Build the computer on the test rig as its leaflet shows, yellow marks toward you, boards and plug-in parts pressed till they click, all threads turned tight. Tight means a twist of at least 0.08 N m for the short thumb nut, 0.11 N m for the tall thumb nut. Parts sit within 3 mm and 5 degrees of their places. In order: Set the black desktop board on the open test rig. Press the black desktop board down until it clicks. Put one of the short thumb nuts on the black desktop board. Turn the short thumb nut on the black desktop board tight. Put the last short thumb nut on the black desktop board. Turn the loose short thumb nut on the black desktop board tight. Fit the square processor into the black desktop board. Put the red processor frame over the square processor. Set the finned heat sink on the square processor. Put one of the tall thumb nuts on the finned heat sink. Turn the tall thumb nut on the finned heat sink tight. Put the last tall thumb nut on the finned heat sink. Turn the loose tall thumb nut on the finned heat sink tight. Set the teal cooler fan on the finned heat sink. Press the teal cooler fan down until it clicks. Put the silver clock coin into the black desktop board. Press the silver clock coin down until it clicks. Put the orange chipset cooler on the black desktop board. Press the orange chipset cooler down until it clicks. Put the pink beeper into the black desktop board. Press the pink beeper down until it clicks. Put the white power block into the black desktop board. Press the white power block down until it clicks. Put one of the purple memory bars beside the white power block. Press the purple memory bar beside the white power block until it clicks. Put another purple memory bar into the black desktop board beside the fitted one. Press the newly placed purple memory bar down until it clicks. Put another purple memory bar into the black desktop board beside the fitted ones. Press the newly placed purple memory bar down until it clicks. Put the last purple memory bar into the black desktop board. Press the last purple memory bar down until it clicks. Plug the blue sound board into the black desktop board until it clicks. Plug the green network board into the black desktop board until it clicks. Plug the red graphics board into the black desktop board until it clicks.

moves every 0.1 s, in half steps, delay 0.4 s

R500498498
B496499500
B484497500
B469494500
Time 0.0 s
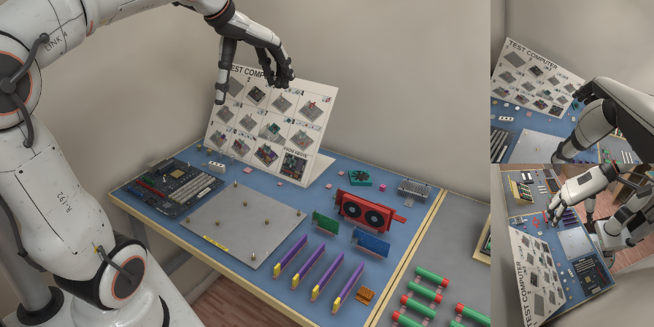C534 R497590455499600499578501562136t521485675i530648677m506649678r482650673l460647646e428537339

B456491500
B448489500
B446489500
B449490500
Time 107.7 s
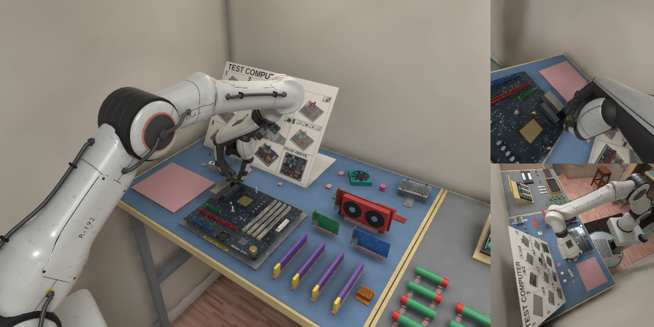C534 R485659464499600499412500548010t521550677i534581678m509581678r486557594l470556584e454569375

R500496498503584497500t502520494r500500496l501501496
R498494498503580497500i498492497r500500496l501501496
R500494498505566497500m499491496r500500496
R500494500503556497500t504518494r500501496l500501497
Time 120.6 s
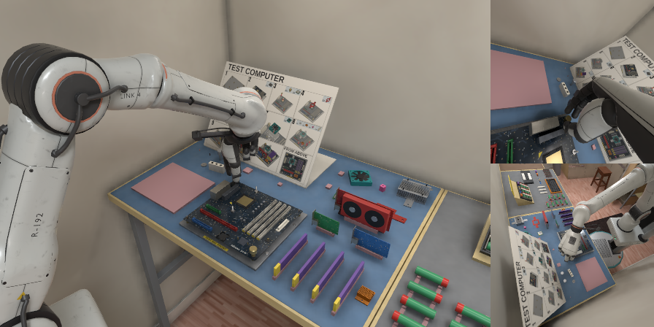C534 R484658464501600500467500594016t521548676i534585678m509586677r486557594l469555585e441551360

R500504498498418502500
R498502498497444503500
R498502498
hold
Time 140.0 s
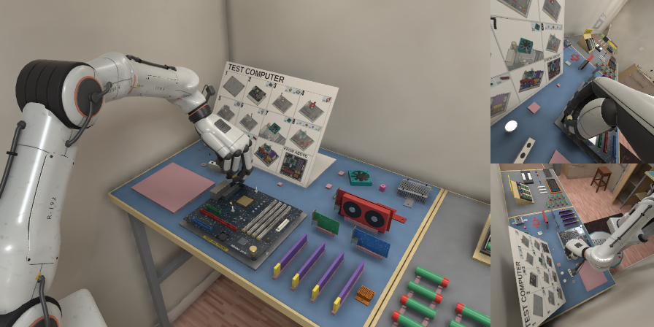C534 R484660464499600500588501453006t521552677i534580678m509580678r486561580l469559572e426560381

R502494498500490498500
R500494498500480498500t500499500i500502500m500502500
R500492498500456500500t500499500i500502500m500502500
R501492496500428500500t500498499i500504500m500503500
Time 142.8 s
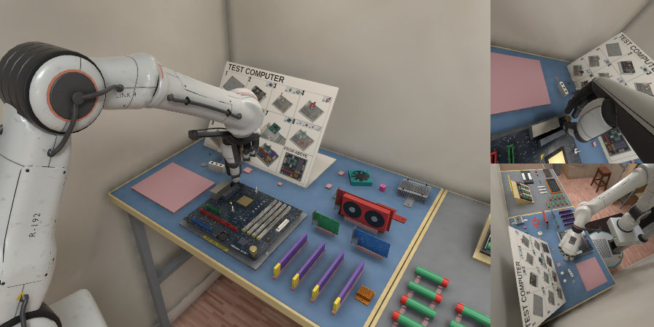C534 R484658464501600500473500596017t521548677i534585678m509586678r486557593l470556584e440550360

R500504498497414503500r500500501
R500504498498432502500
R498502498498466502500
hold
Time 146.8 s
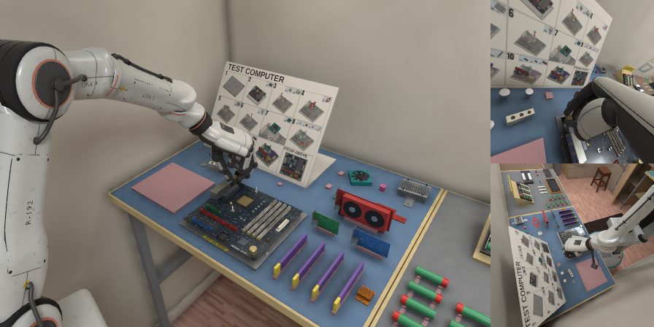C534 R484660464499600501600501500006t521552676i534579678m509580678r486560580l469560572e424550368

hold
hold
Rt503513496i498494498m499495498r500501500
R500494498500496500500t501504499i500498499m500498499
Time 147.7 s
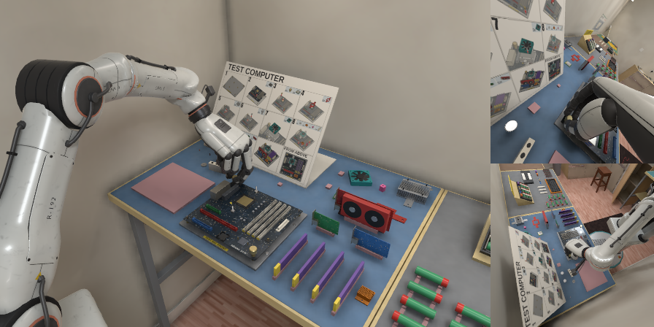C534 R484659464500600500590501456008t521551676i534580678m509580678r486561580l469560573e426559380

R499496496500406500500m500503500
R497498495502414500500t500500499i500502500r500500504l501497503
R497498493502428500500t500501500m500501500r500499505l500498504
R499498494502438500500r500496506l501497508
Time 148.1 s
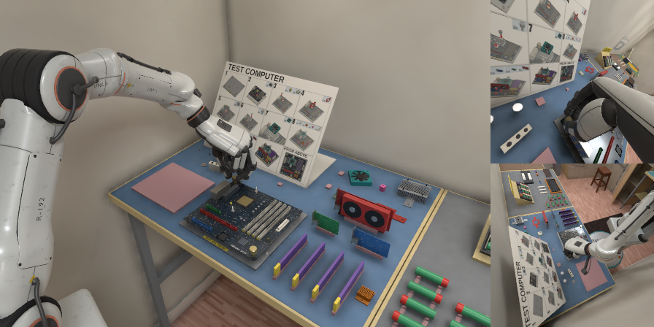C534 R485658464500600500600500501013t521548677i534583678m509583678r486559580l469560573e424549367

R501498496504450501500r500498508l500499505
R501498496504458501500t501500500
R501498496502464500500r499501505l501500502
R501498494502468502500l501499504
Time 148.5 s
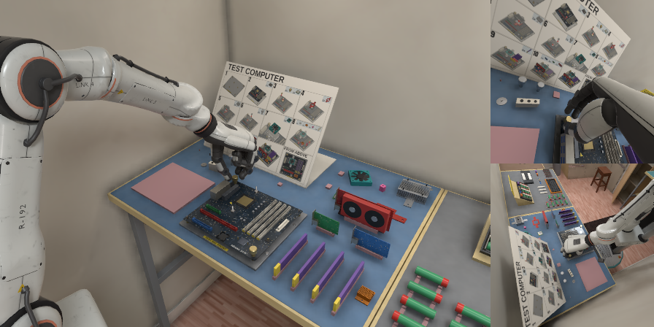C534 R484658464500600499582501558017t521547676i534585678m509585678r486559584l469557576e425544357

R501498496502470502500r500500502
R501498496500472500500
R501500496500472500500
R499500496502470502500
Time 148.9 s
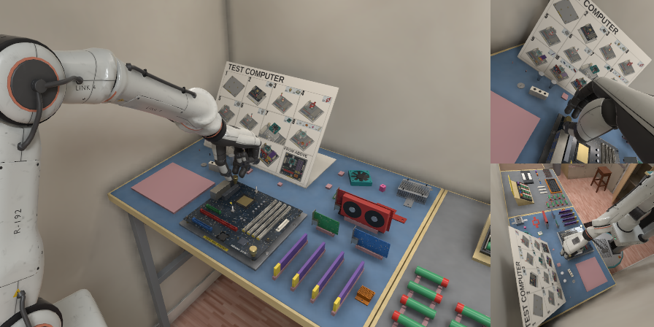C534 R484658464500600499559500580017t522548677i534585678m509586678r486557592l469556581e427543354

R499498496502466502500
R500498498502462502500
R500498498500460502500t499499500
R500498498500452502500
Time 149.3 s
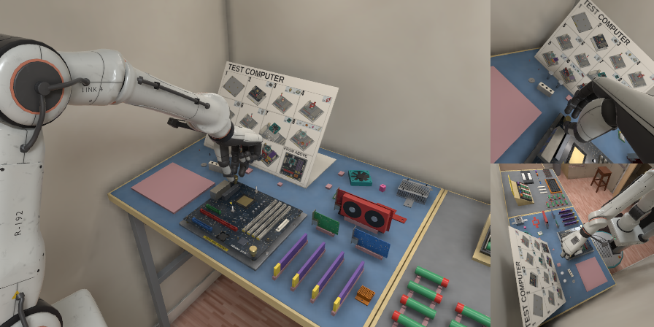C534 R484658463501600499540500592016t522548676i534585678m509586678r486557593l470555584e429544354

R500498498502446502500
R498500498502434502500
R498498498500424502500
R500500498500416502500
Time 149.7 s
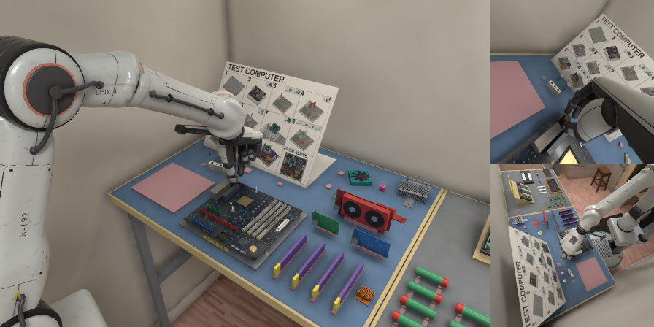C534 R484658463500600499516500599017t522547676i534585678m509586678r486557593l470555584e432545355

R503502497499412504500
R501502496497412503500
R501504496497412503500
R499506496495418503500
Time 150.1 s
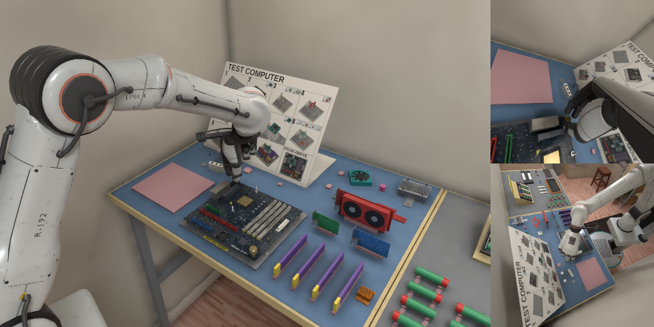C534 R484658464501600501459500591017t521547676i534585678m509586678r486557593l470555584e444553363

R499506496495446503500
R498502498
R499498496498498502500
hold
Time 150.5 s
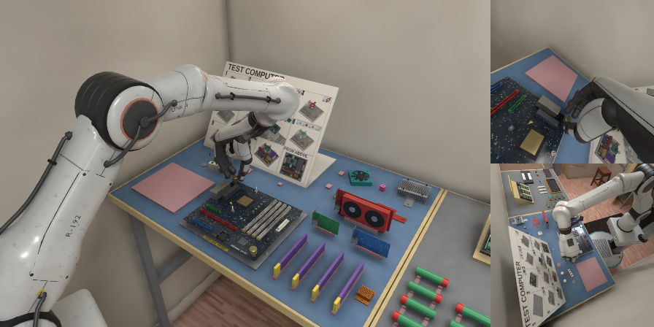C534 R485658464500600502411499546017t521547676i534585678m509586678r486557593l470555584e454570376

Rt500501500i499498500m500498500
Rt500504500i499494500m500495500
R500498498498502500500m500495500
R500498498500508500500t500504501i500494500m500494500
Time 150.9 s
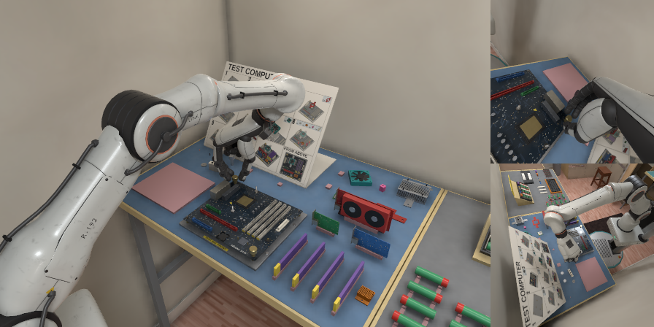C534 R484659464499600501405499531017t521547676i534585678m509586678r486557593l470555584e455573379

R500500498500518500500t500501500i500498499m500498499
R501498496500542500500t501511496i499494497m499495497r500501498l500501498
R501500496500568500500t502521492i498490496m499490495r500500496l501501496
R499496496502584498500t503525490i497488495m499488494r500500496
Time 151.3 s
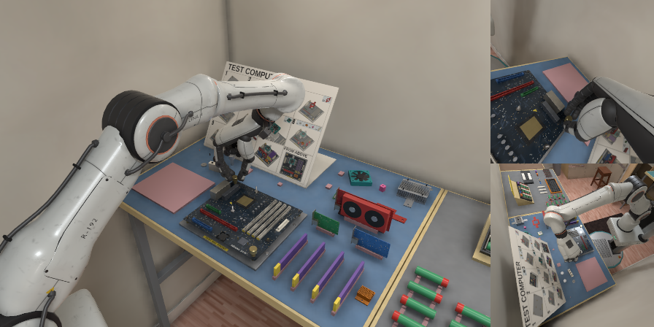C534 R484659464499600500406499533010t521550677i534580679m509581679r486557593l470555584e455573379

R498496498502590498500t503523491r500500496l501501496
R498496498502590498500t503523491i497487495r500500496l501501497
R500494498502586498500r500501496l500501497
R500494498505580497500r500501496l500501497
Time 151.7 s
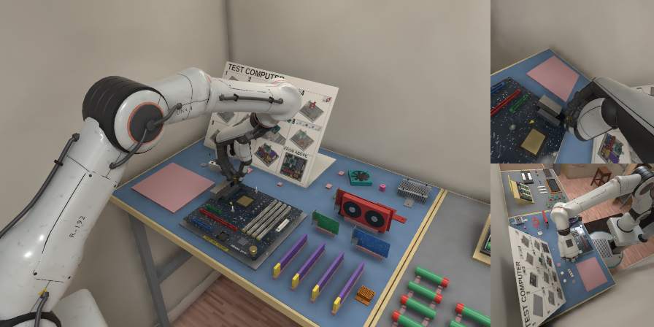C534 R484659464499600499430500572006t521552676i534579678m509580678r486557590l470556581e450561369

R500494498503568497500
R500494498503558497500r499501496l500501497
R500494498501548496500
R500494498501542496500r499501497l500501497
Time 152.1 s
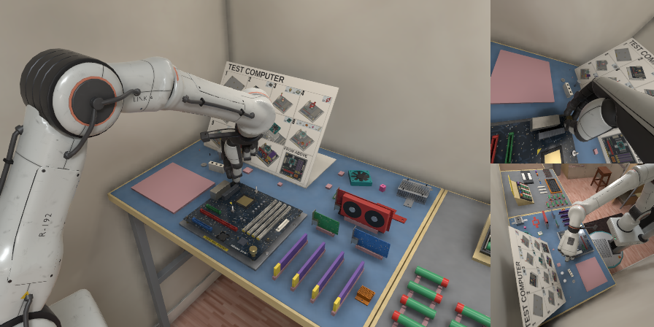C534 R484659464498600499487501599005t521552676i534579678m508580677r486558585l470558577e438549359

R500494500500538498500
R500494500500534498500r500502498
R500494500500532498500
R500494500500530498500
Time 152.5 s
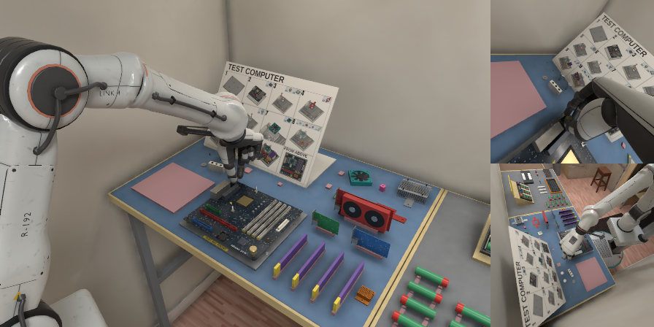C534 R484659463499600500526501597005t521553675i534579678m508579677r486559581l469559573e431545355

R500494498500530500500
R500494500500530500500
R500494500500532500500
R500494500498536498500
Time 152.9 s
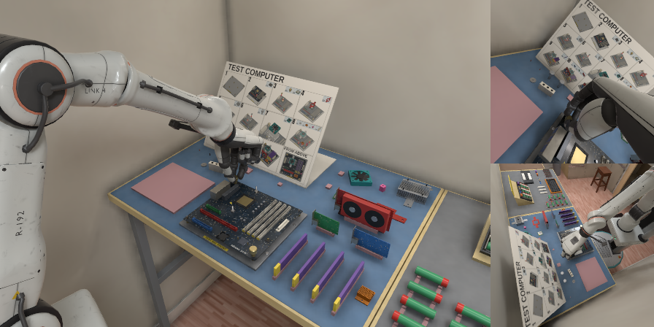C534 R484660463499600500549500587005t521552676i534579678m508579677r486560579l469559572e428544354

R500494500498540498500
R500494500498548500500
R500494500500558500500
R500494500500566498500
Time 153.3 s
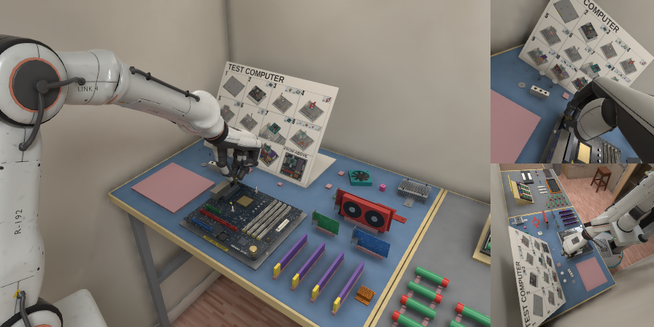C534 R484660463499600500569501572005t521552676i534579678m508579677r486560579l469559572e426544355

R500494500498576500500
R502494500498590500500
R502494498498594500500
R502494498498594500500
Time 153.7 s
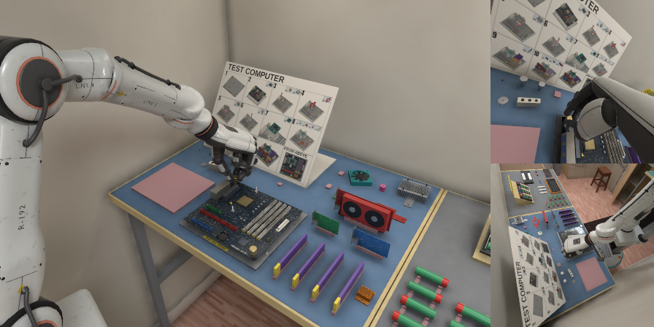C534 R484659464499600501592501538005t521552676i534579678m508579677r486560579l469559572e424546360

R500496498496580501500
R500496498498544502500
hold
hold
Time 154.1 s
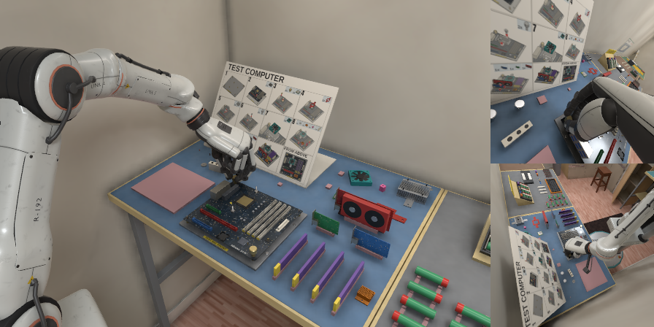C534 R484659464500600502596501471005t520552676i534578677m508579677r486560579l469559572e425555375

R501496496498498500500t504520493i498490496m500492496
R501496496498496500500t502509498i499496499m500496499
R501496496498486500500t500499500i500501500m500501500
R501496496500472500500
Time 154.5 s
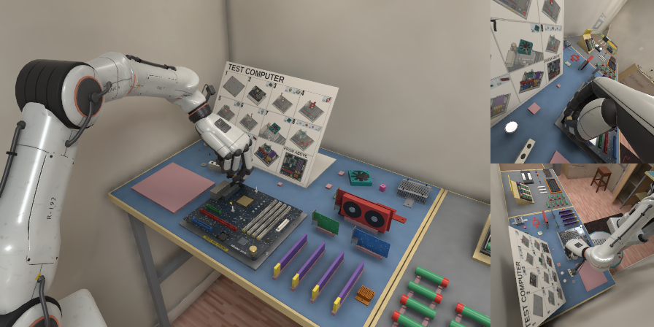C534 R484659464500600501588501453005t520553675i534578677m508579677r486560579l469559572e426560380

R501494496500446500500t500499500i500502500m500502500
R499494496500422500500t500499499i500502500m500503500
R499494494500408500500t500499499i500503500m500503500
R499496494502406500500
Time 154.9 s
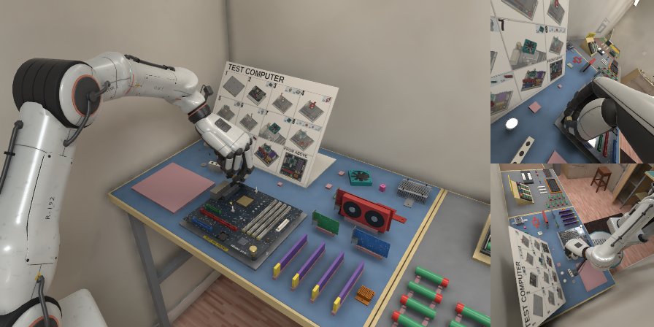C534 R484659464500600500593500464008t520550676i534579678m508580677r486560579l469559572e426557378

R497498493502414500500i500503500m500502500r500499502l500499502
R497498493502430498500t500500501i500503500r500500505l500498505
R499498496502440500500t501499501r500499505l500498504
R501498496502448500500m501501501r500498509l501498507
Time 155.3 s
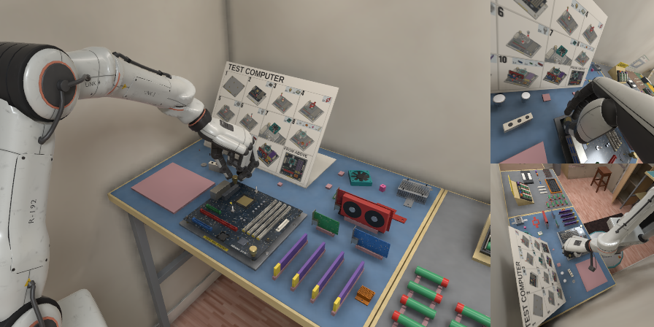C534 R485658464500600499596501528013t520548675i534582677m508583677r486560579l469559572e424547363

R501498494502458500500l501500505
R501498494502464502500r500499507l500500504
R501498496502468502500r500500503l500500502
R501498496502470502500r500500502l500500502
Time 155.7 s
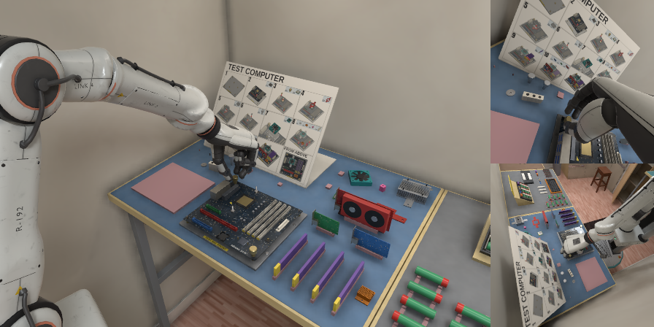C534 R484659464500600499573500569016t521548676i534585677m509585677r486558586l469557578e425544356

R501498496502470500500r500500501l501500502
R501498496502470500500
R499500496500470502500i500501501l501499501
R498500498500468502500
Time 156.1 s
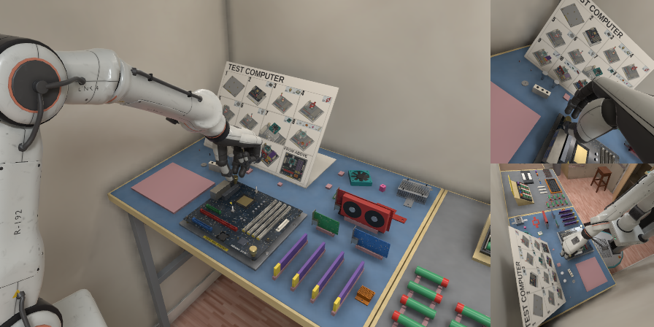C534 R484658464500600499552501585016t521548676i534585678m509585678r486557593l469557582e427543354

R500498498502464502500l500499501
R500498498502458502500
R498498498502452502500
R498498500502446502500
